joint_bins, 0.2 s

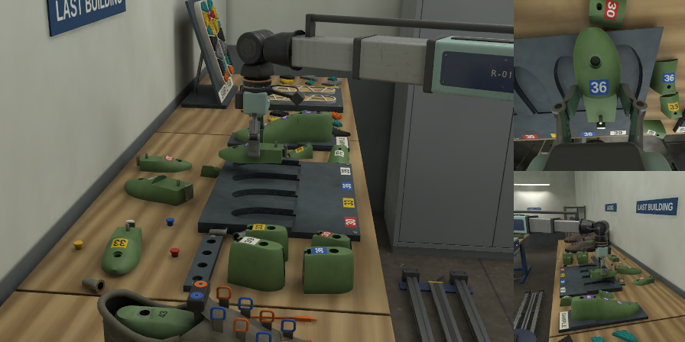R joints 29 89 125 125 0 -89 -27, 671 -346 78, 0 0 -100, -3 -100 0, 61. Torso joints 682. Camera 547 1041 517, 8 -94 -34, -100 -9 2

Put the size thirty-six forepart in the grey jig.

124 126 117 117 128 130 130 137 128
